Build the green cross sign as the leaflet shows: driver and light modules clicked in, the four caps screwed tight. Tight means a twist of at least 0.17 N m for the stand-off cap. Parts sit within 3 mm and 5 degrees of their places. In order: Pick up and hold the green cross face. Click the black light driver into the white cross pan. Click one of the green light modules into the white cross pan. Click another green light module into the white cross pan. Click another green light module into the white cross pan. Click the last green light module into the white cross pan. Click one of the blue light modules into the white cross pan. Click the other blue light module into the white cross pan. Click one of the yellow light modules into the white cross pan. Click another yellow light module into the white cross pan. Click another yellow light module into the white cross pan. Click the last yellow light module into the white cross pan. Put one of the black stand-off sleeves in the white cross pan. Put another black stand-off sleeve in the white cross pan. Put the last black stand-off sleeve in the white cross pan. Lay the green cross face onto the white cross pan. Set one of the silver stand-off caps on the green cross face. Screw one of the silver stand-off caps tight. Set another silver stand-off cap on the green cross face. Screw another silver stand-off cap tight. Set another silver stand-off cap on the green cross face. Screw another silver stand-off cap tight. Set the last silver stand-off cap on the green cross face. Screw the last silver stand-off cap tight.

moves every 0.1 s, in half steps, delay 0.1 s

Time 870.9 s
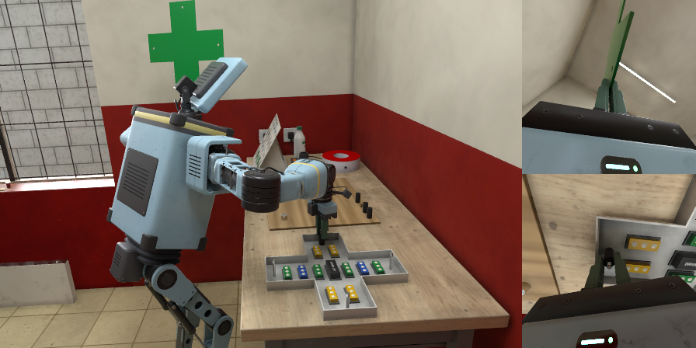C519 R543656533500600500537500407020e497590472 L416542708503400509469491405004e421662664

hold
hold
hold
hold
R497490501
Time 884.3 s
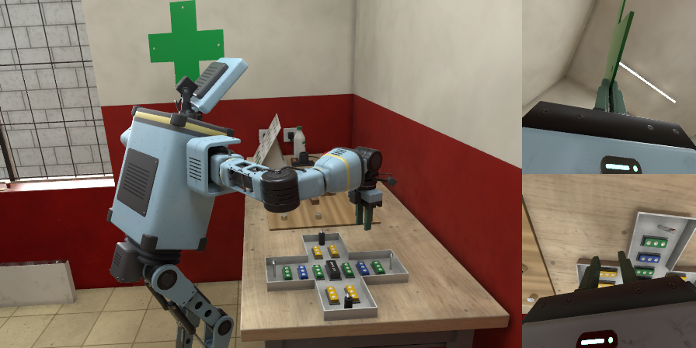C519 R576642526500600500537500407032e515593483 L416541708503400508469491405004e421662664

R538502601
R538500601
R537500603
R537502603
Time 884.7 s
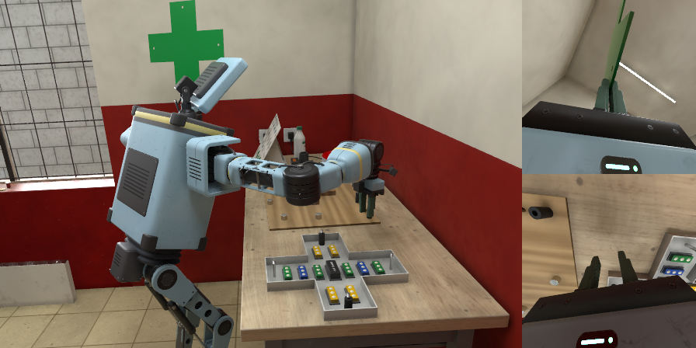C519 R584642548500600500537500407032e529595498 L416542708503400509469491405004e421662664

R537502598
R536504594
R530512581
R522518561e524500556
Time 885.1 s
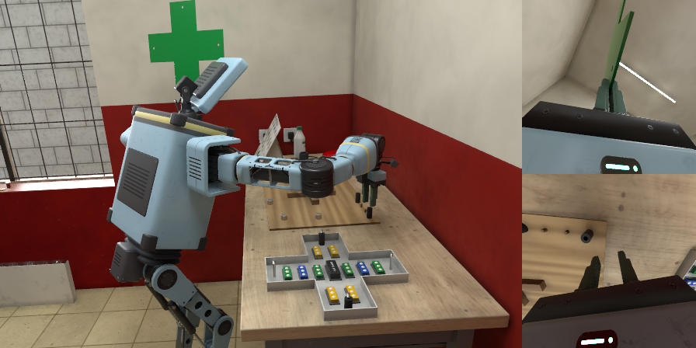C519 R591643569500600500537500407032e539596516 L416542708503400509469491405004e421662664

R514522537
R508518518
R502514505
hold
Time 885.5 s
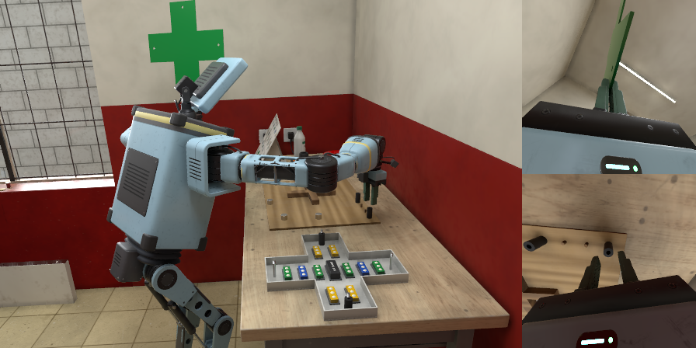C519 R594647576500600500537500407032e541597521 L416542708503400509469491405004e421662664

hold
hold
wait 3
R500506500
R500514500
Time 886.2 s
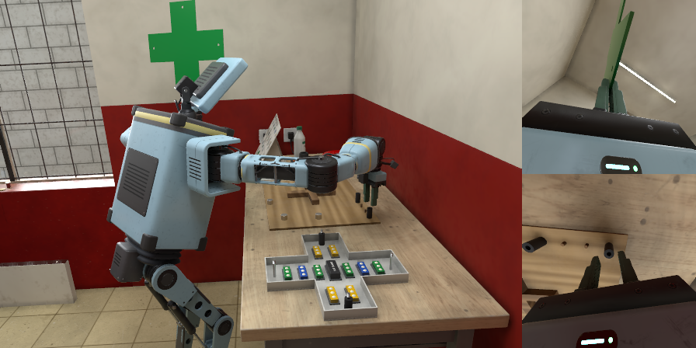C519 R594648577500600500537500407032e541597520 L416542708503400508469491405004e421662664

R500522500
R500528500
R500528500
R500524500
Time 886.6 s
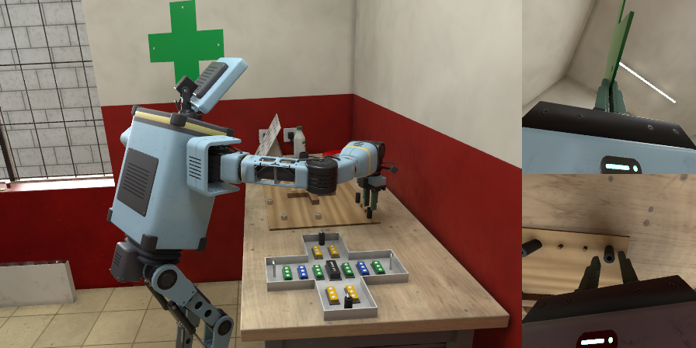C519 R594653577500600500537500407032e541599520 L416542708503400509469491405004e421662664

R500512500
hold
hold
R500500500500500500468
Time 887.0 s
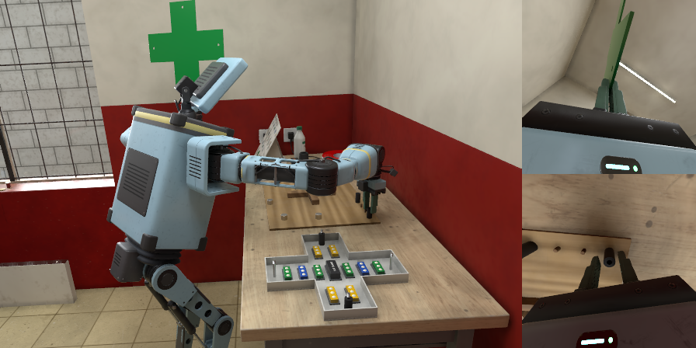C519 R594655577500600500537500407032e541599520 L416542708503400509469491405004e421662664

hold
hold
hold
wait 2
R500484500
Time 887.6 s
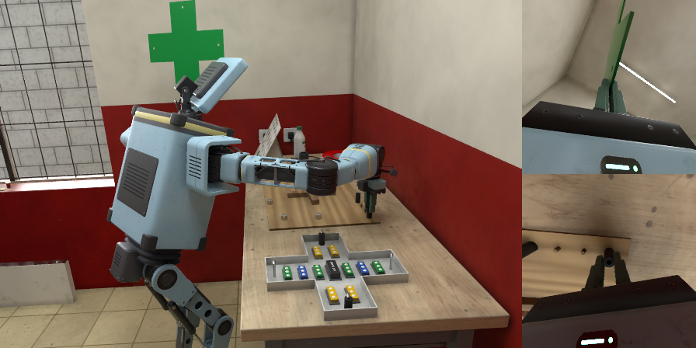C519 R594655577500600500537500407018e541599520 L416542708503400509469491405004e421662664

R501464498
R499444496
R499430491500498500500
R496430475500490500500
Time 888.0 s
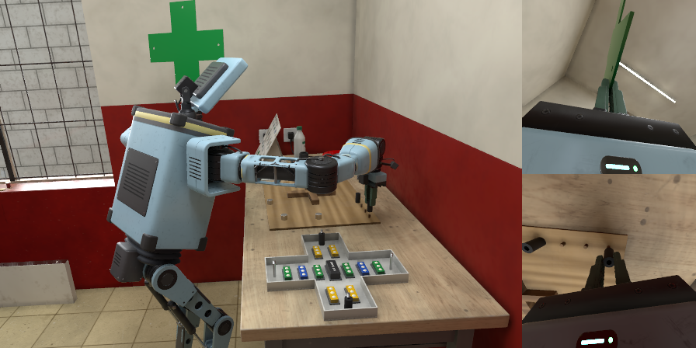C519 R594644576500600500538500407018e541596520 L416542708503400509469491405004e421662664

R495442456499484502500
R495462432499476502500
R495478415500470500500
R492492399500466500500
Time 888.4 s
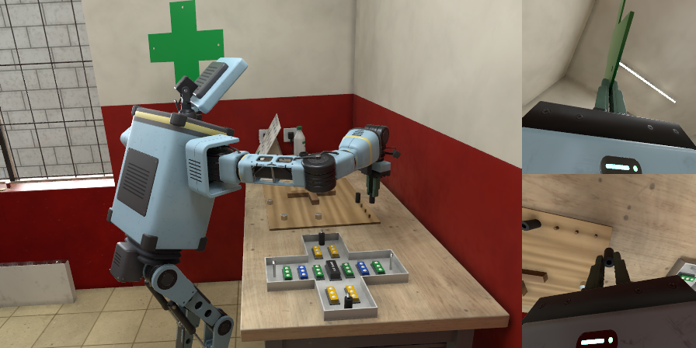C519 R593634562500600500553500415018e537594511 L416542708503400509469491405004e421662664

R491498395500462500500
R492500393500462500500
R491500395500462500500
R490500392499462502500
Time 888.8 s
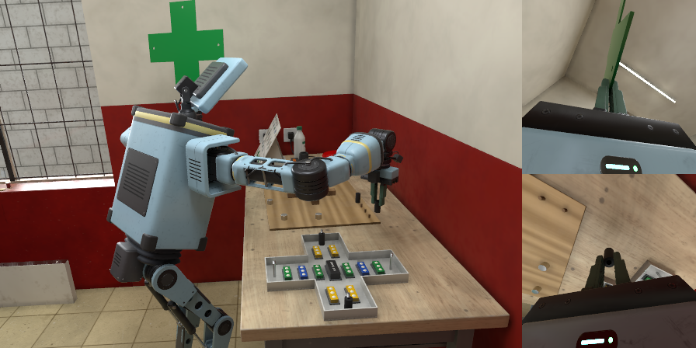C519 R591634539500600500575500433018e528593497 L416542708503400509469491405004e421662664

R490500392499462502500
R491500395500462500500
R491500395500462500500
R491502395500462500500
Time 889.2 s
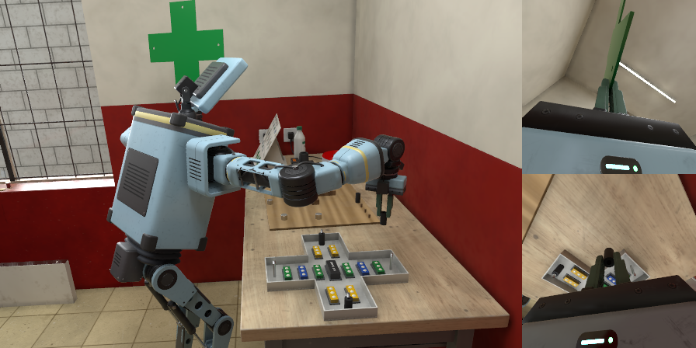C519 R590634516500600500590500457018e519593487 L416542708503400508469491405004e421662664

R491502397500462500500e469504469
R492506410498466499500
R494510428498474499500
R497512450499482502500
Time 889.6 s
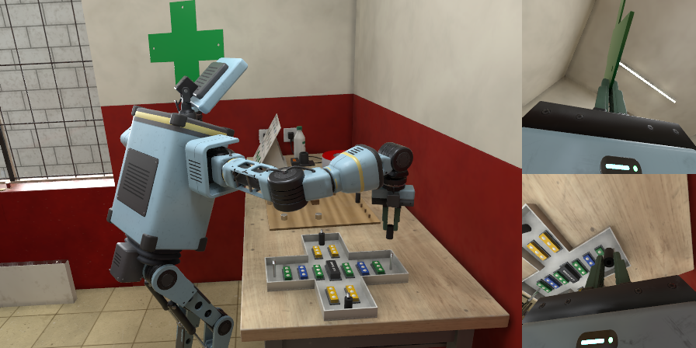C519 R588635497500600500598500480018e513593482 L416542708503400509469491405004e421662664

R498512470499488502500
R498508487
hold
hold
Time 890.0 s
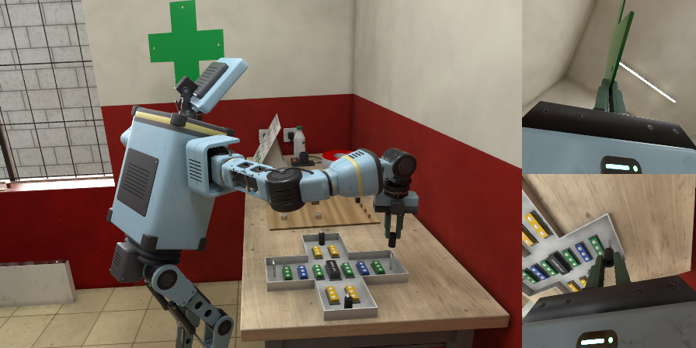C519 R588637493500600500599500485018e512593481 L416542708503400508469491405004e421662664

hold
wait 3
R502514501
R504528501
R503526499
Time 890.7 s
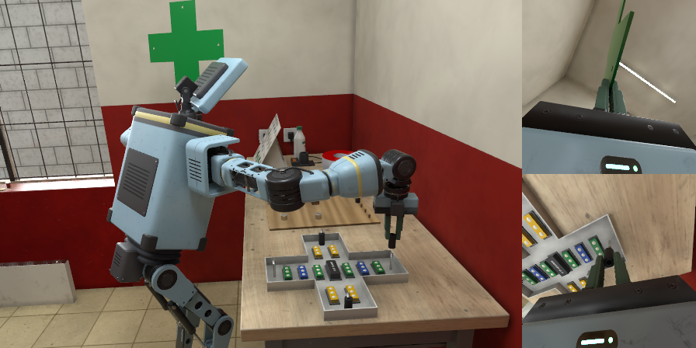C519 R588640493500600499599500485018e512593481 L416542708503400509469491405004e421662664

R499516496
R500512494
R499512496
R500514500
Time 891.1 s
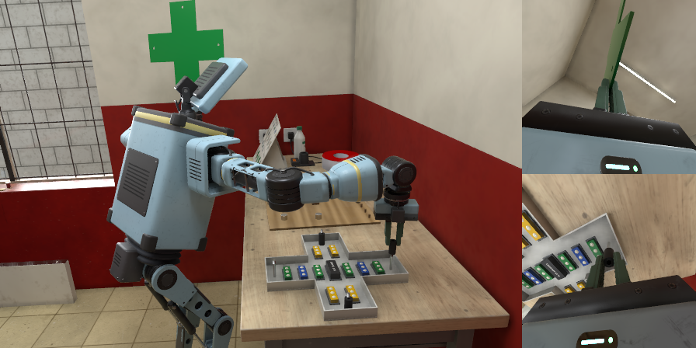C519 R588643492500600500599500485018e512593481 L416542708503400509469491405004e421662664

R499516502
hold
hold
hold
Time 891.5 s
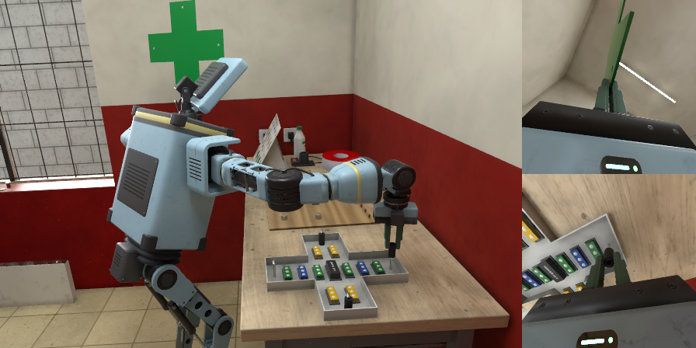C519 R588645492500600499599500485018e512593481 L416542708503400509469491405004e421662664

R500518500
R500536500
R502548501
R502548501
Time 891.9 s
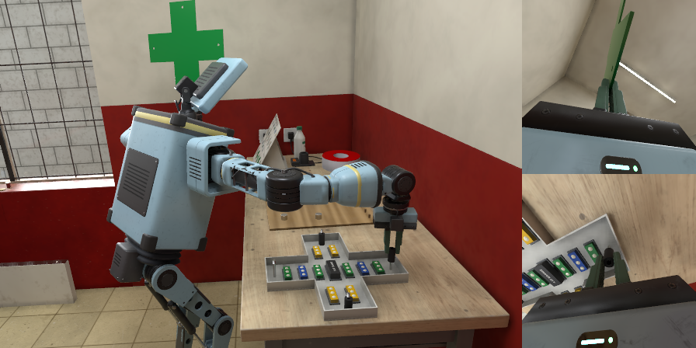C519 R588652492499600499599500485018e512593481 L416542708503400509469491405004e421662664

R500536500
R500520500
R500508500
R500508500
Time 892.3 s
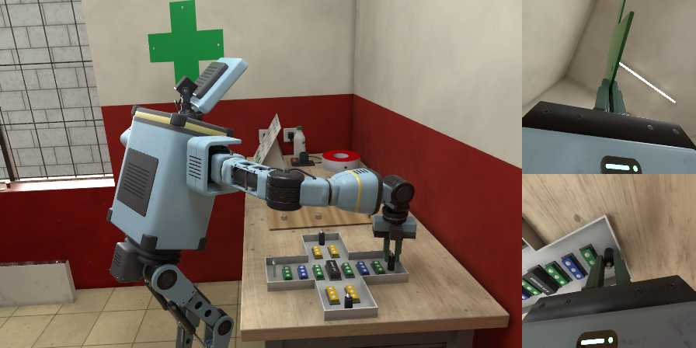C519 R588656492500600500599500485018e512593481 L416542708503400508469491405004e421662664

hold
hold
R500508500500498500510
R500508500500498500509
hold
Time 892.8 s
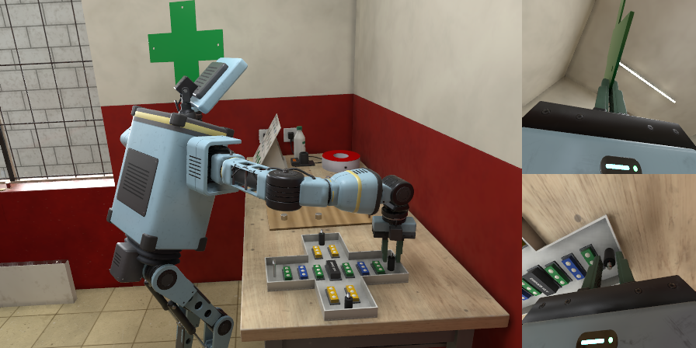C519 R588656492501600500599499486027e512593481 L416542708503400509469491405004e421662664

hold
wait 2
R502490501
R502472501e498504499
R501452509e500504500
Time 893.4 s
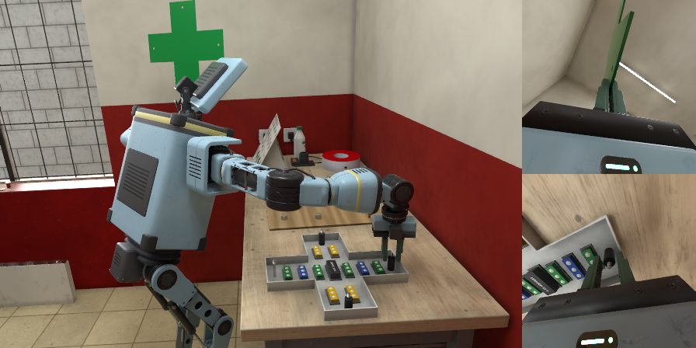C519 R588654493500600500599500486027e512594481 L416542708503400509469491405004e421662664

R499442519e504504501
R502448541e509496510
R503462563e517496512
R503480584e524502517
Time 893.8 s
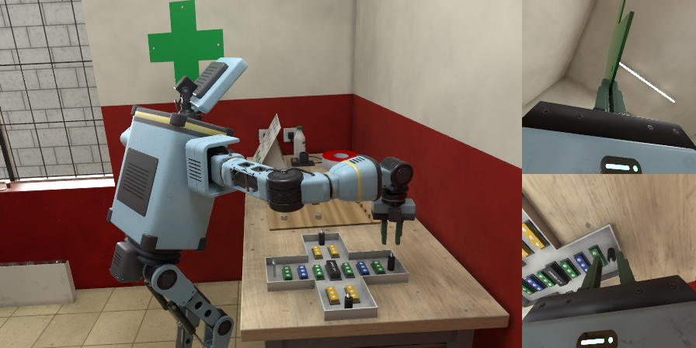C519 R588643501500600499599500486027e514594482 L416542708503400509469491405004e421662664

R504488599500502500503
R504498606
R504502606502500501504
R504502606
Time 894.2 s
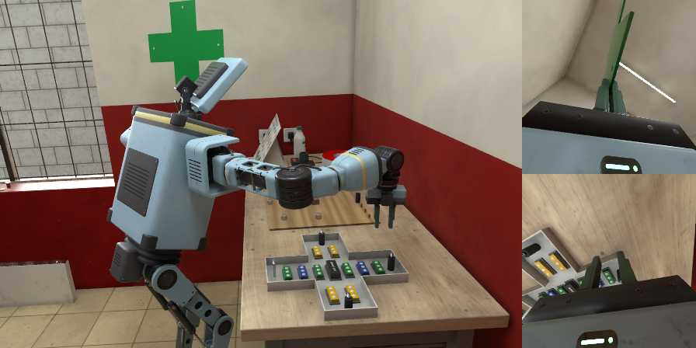C519 R589642523500600500599500485034e521594488 L416542708503400509469491405004e421662664

R504500606
R503500608
R503500608
R504500606
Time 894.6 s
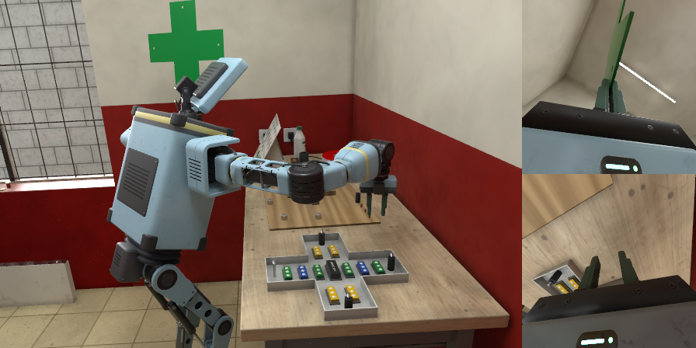C519 R590642547500600500599500486034e530594499 L416542708503400509469491405004e421662664

R506500606
R506500606e539496567
R504500606
R504500606
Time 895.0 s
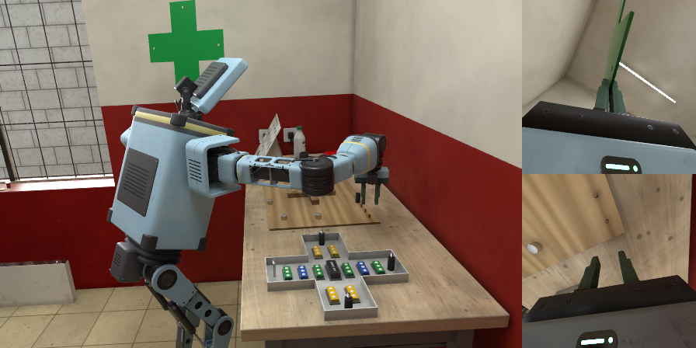C519 R591642570500600500599500486034e538594514 L416542708503400509469491405004e421662664

R504502606
R504500606
R504500606
R503502603
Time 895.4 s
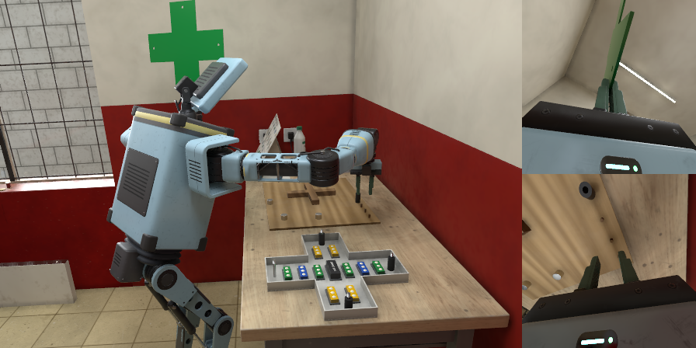C519 R591642593499600500599501485034e544594532 L416542708503400508469491405004e421662664

R502506599
R502512582
R503520563
R503522537
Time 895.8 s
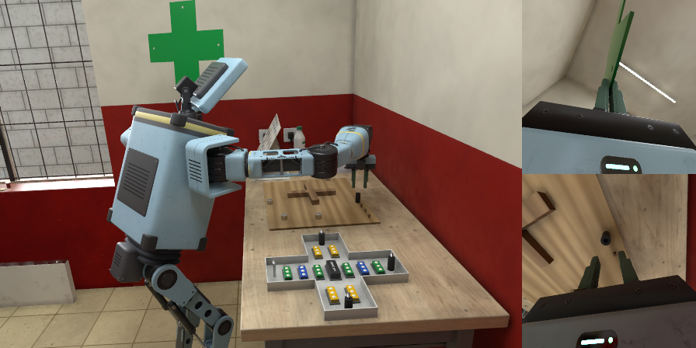C519 R592644611500600500599500485034e546595550 L416542708503400509469491405004e421662664

R501520520
R500512506
hold
hold
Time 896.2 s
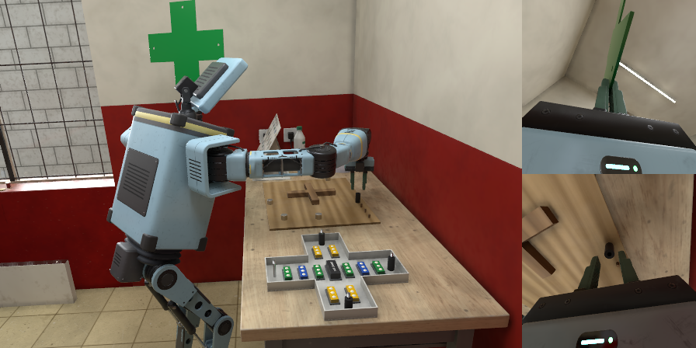C519 R592647614500600500599500486034e545596552 L416542708503400509469491405004e421662664

hold
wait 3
R500506500
R503514499
R503524499
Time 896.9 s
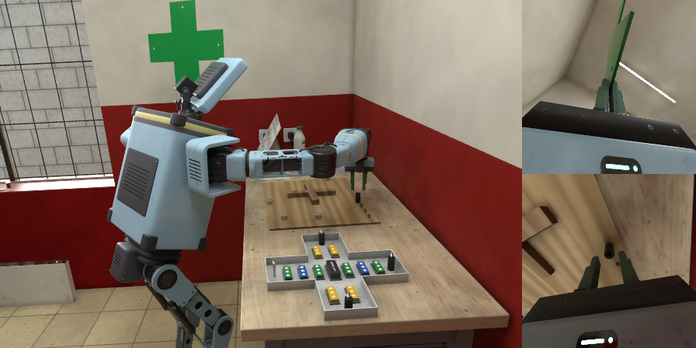C519 R592649614500600500599500486034e545597552 L416542708503400508469491405004e421662664

R501530498
R500528500
R500522500
hold
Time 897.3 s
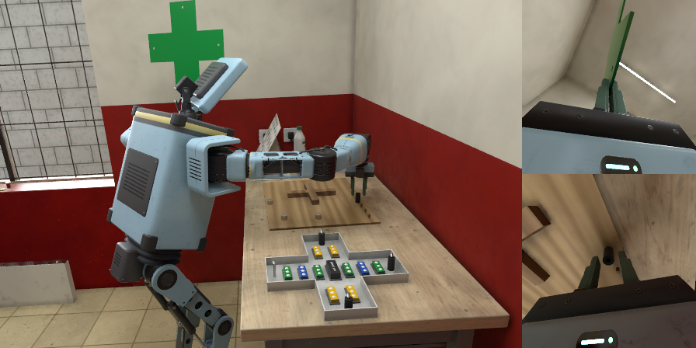C519 R592654614500600500599500486034e545600552 L416542708503400509469491405004e421662664

hold
hold
R500500500500500500467
hold
hold
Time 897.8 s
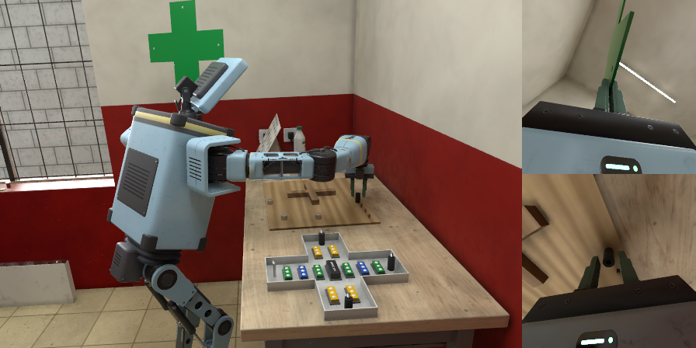C519 R592655614500600500599500486022e545600552 L416542708503400508469491405004e421662664

hold
hold
hold
R501480498
R501458498
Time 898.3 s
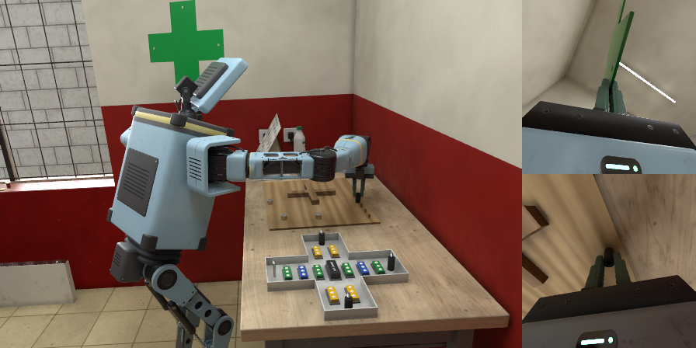C519 R592653614500600500599500486018e545599552 L416542708503400509469491405004e421662664

R500432500
R500420500
R500428500
R500448500
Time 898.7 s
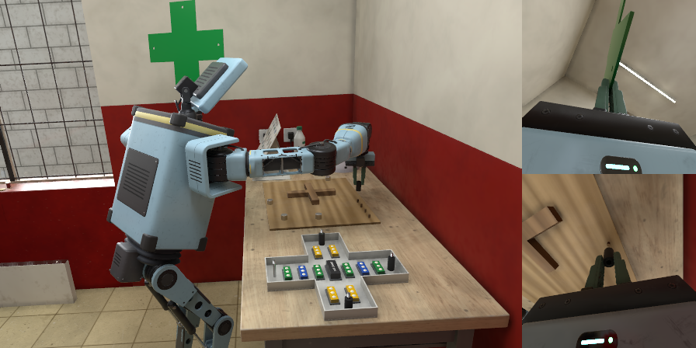C519 R592638614500600500599500486018e545593553 L416542708503400508469491405004e421662664

R500472500
hold
hold
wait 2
B498498500
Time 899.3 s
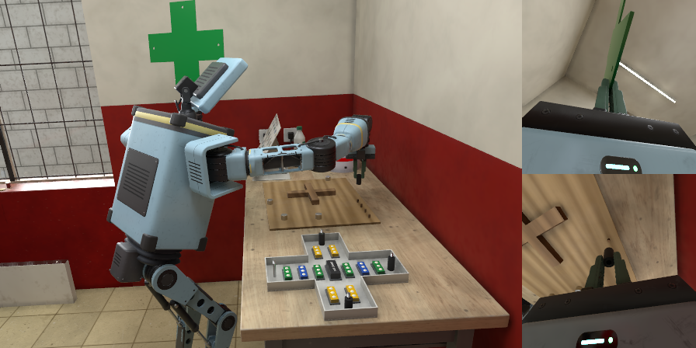C519 R592635614500600500599500486018e545591553 L416542708503400509469491405004e421662664

B496495500
B493492501
B491490501
B489488501
